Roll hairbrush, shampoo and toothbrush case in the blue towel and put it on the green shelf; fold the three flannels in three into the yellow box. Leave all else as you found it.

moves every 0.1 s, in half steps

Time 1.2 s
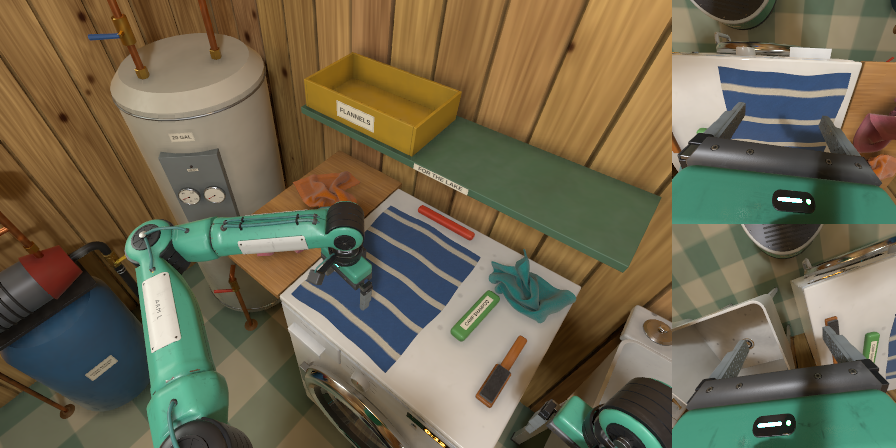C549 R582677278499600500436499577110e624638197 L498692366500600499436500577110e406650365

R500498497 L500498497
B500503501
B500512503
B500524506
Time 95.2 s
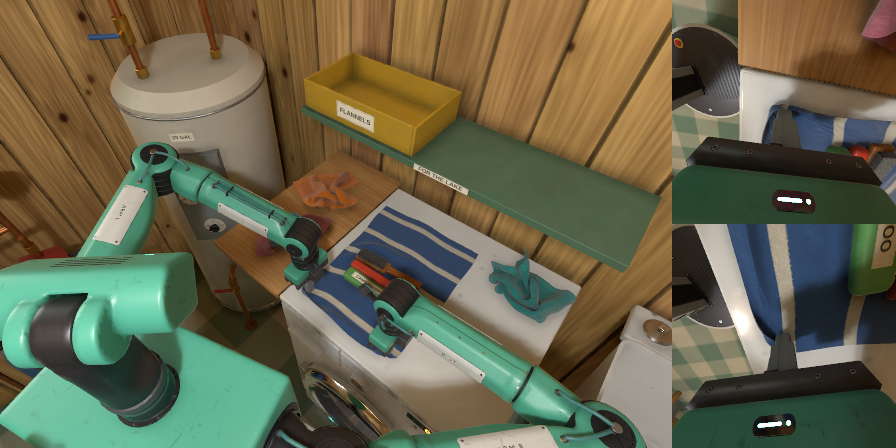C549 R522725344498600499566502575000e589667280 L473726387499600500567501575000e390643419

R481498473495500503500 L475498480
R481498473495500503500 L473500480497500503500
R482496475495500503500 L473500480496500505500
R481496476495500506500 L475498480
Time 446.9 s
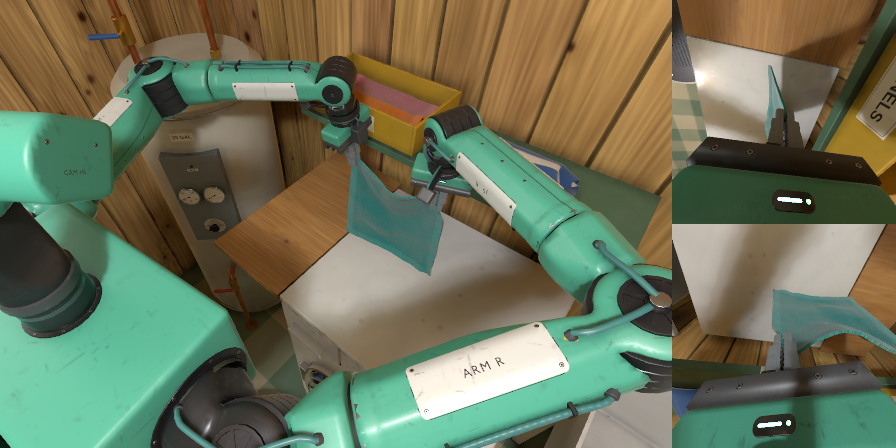C549 R547649389507598518407499537003e567590290 L505649425517598508564483574003e403601434

hold
hold
hold
hold
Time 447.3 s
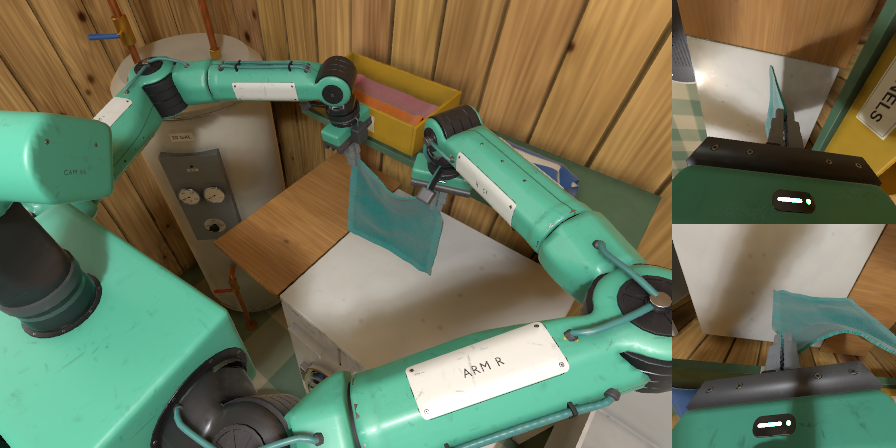C549 R547649389507598518407499537003e567590290 L505649425517598508564483574003e403601434

hold
hold
hold
hold
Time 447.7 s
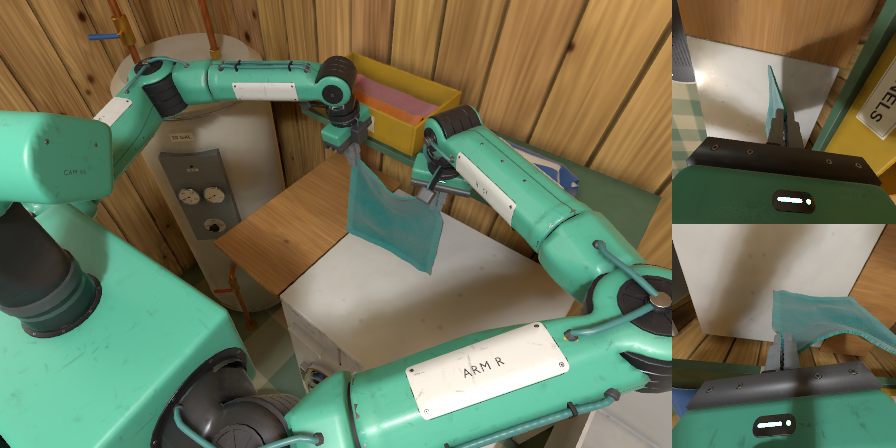C549 R547649389507598518407499537003e567590290 L505649425517598508564483574003e403601434

hold
hold
hold
R502506501501498498500 L501504508503500500500
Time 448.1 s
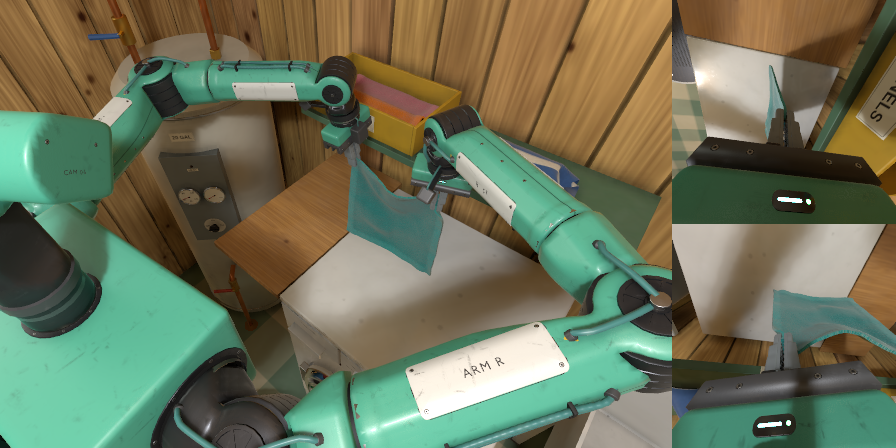C549 R547649389507598518407499537003e567590290 L505649425517598508564483574003e403601434

R506514502503498497500 L506514515504500498500
R510522503504500495500 L509524520505500497500
R510530503507500495500 L511530522508500496500
R507536501507498495500 L507534516508500496500
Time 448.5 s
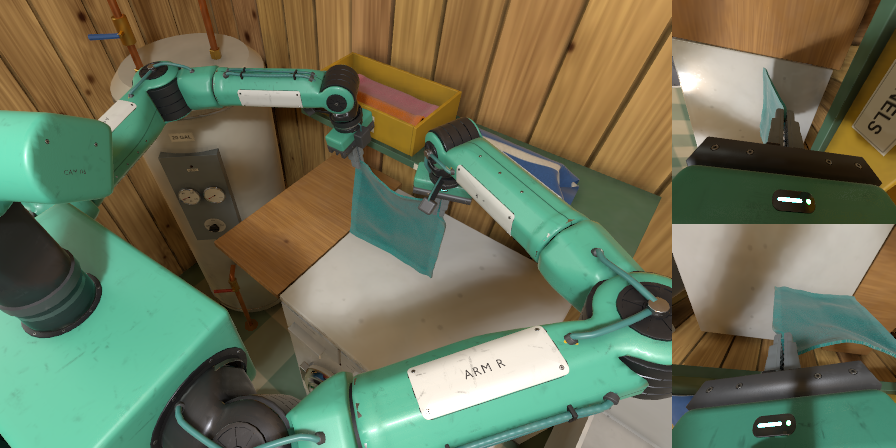C549 R549655390509597522407501536003e568592289 L508655430518597513564478574003e404604434

R503540500504498495500 L502538507505500497500
R497540497503500497500 L496540499
R492540494 L493540496
R489538491500500500500e502510504 L489540491
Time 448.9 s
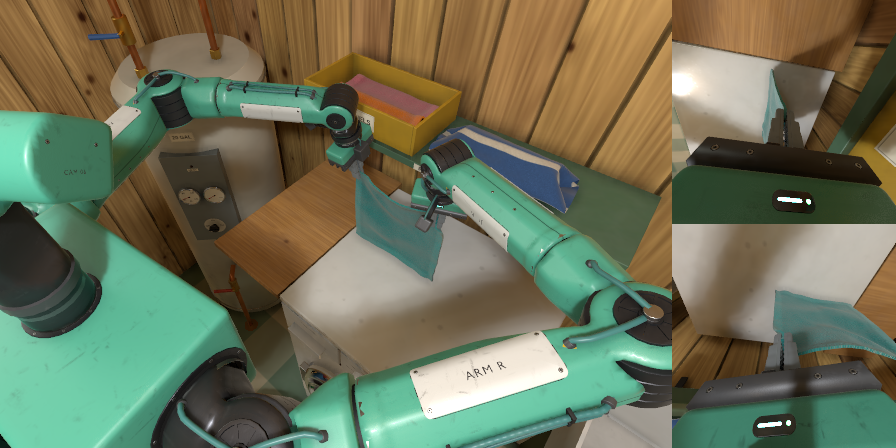C549 R549663389511597523407502537003e569596289 L508663430519597514564476573003e404608435

R487538487499500502500 L486538488
R483536483 L482534485499500502500
R479532478499498502500 L480532481e492512504
R476526475496498502500 L476528475497500503500
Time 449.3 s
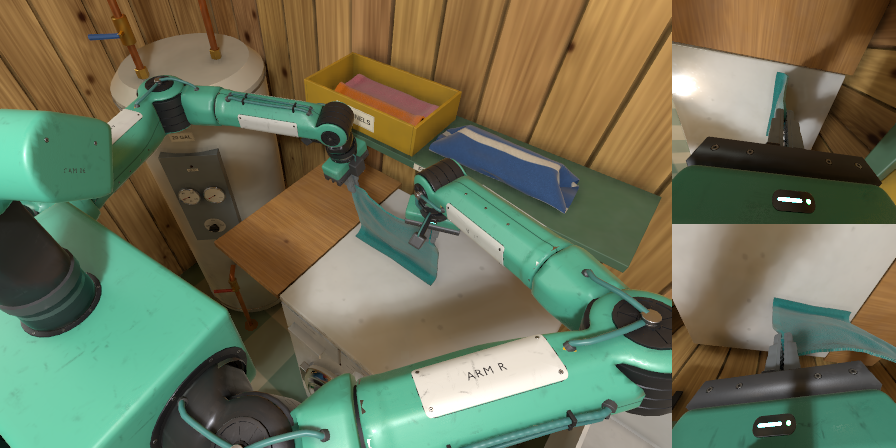C549 R547671386510597522407501536003e570599288 L505671427519597514564477573003e402612436

R472522471495500503500 L472522471496502505500
R469518469493500505500 L469518469495502503500
R470514467 L469514469495500503500
R470514467496498505500 L469514469496500505500
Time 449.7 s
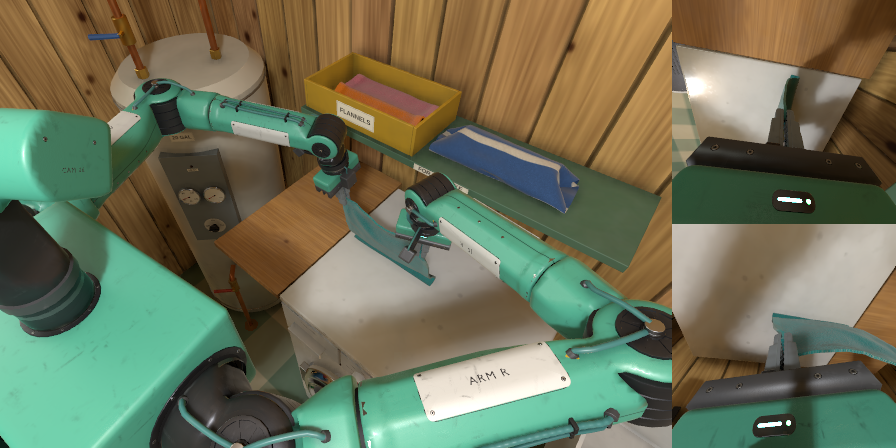C549 R540677379507598518407500536003e570600286 L498676420515598510565482574003e399614437

R470516470496500505500 L472516469496500505500
R472518471495500503500 L473520470
R472522471495498503500 L472522471496500502500
R473524473496498505500 L472524474495500503500e495510503
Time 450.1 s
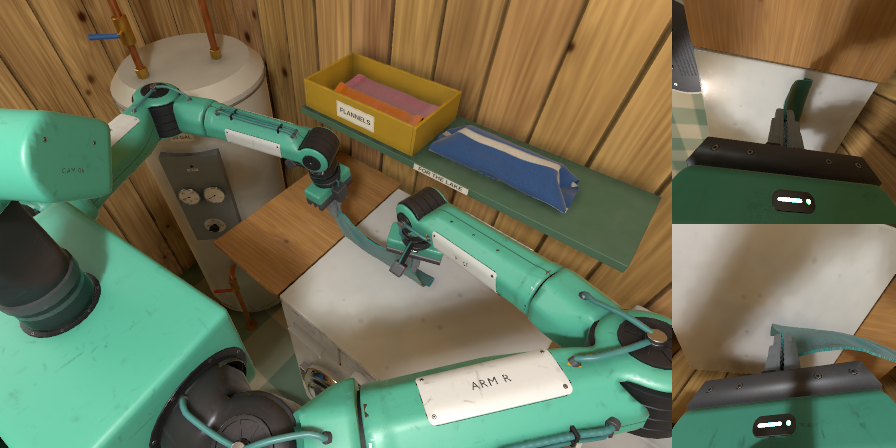C549 R535681373504599515407498536003e571602284 L493681414513599508565485574003e397617438

R473524473497500503500 L472526474496500505500
R476526472497500503500e500504500 L475526474497500503500
R473528473496498502500e502504501 L475528474497500503500
R475526474496498502500 L475528474497500503500
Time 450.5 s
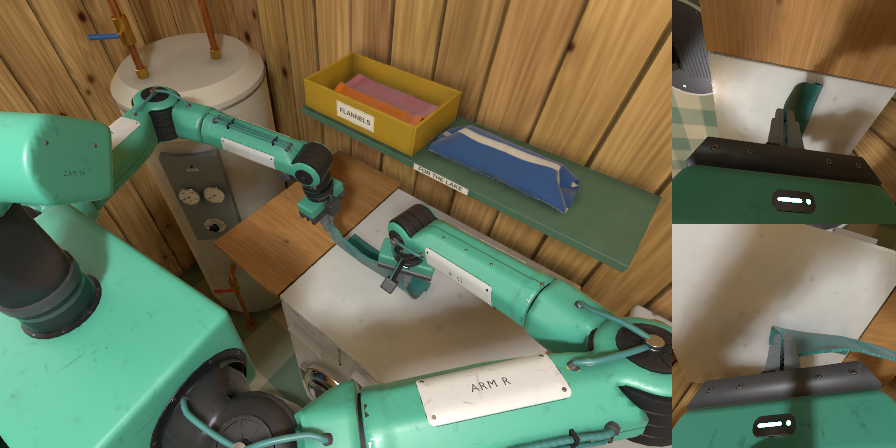C549 R529688366502599512407497536003e571604283 L487688408511599505566489575003e395619438

R475528474496500505500 L475528477495500503500
R476528475496500505500 L474528475495500503500
R476528475 L475528474497500503500
R475528474497498503500 L476528475497500503500
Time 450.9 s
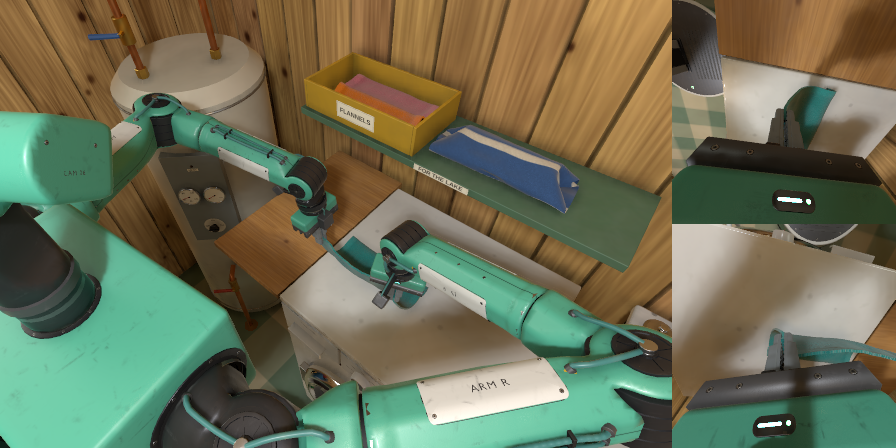C549 R525694361499599510407496536003e572608283 L482694402508600502566493575003e394623438

R475528474497500503500 L476528475497500503500
R476528475496500502500 L476528475496500502500
R476528475496498502500 L476528475496502502500e494512501
R475528477497498503500 L475530477497500503500
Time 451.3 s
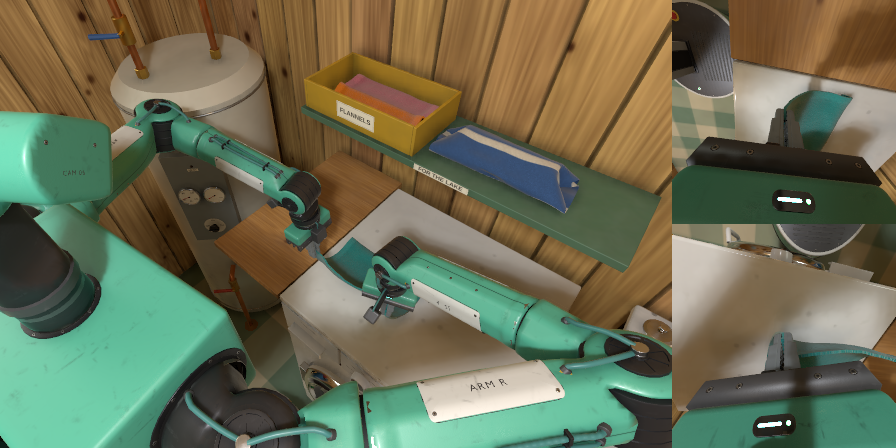C549 R520701356497600507407495536003e572611283 L478701397506600500566496575003e393627438

R476528475497500503500 L476530475497500503500
R479530475497500503500 L476530475496500505500
R479530478497500503500 L478528479
R481522482 L483522483497500500500
